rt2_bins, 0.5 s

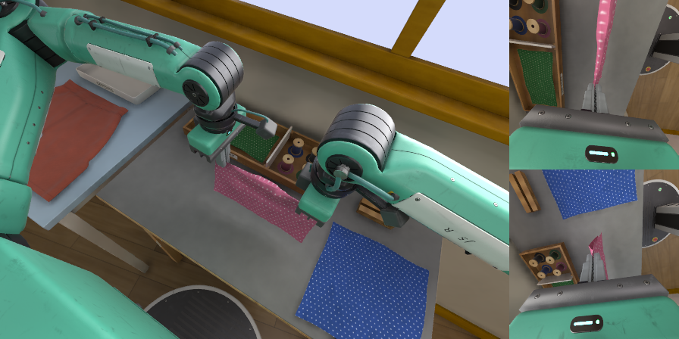R 434 -104 197, 5 1 -100, -100 5 -5, 2. L 441 107 196, 5 0 -100, -100 5 -4, 2. Base. Camera 203 -83 609, 51 24 -83, 50 -86 6

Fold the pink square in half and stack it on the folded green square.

0 193 182 129 126 92 130 255 191 181 130 125 92 129 244 128 128 128
